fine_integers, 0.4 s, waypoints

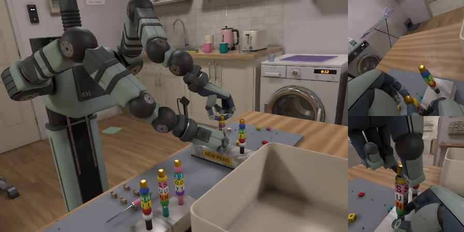R 604 107 66, -6 74 -67, 100 8 1, 1, tips 14 29 104, 13 48 105, 5 38 53, -8 36 47. L 607 107 140, 22 -14 -97, -53 -85 0, 4, tips 15 -25 91, 15 -48 93, 5 -36 63, -8 -34 56. Base. Camera 1003 -509 410, -65 69 -32, 74 67 -8
60444,10701,6576,-16416,-17828,-7428,102,1355,2933,10440,1338,4767,10540,530,3823,5331,-844,3608,4703,60714,10746,13975,29294,-8350,3797,441,1453,-2531,9101,1515,-4823,9258,541,-3641,6264,-829,-3376,5594,0,0,0

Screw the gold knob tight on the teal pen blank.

60450,10564,6606,-16422,-17823,-7425,0,1364,3889,10150,1489,3785,10175,528,3820,5313,-844,3631,4761,60732,10720,13955,29293,-8351,3796,0,1554,-3550,8566,1727,-3967,8616,545,-3644,5859,-829,-3376,5294,-1,0,-1
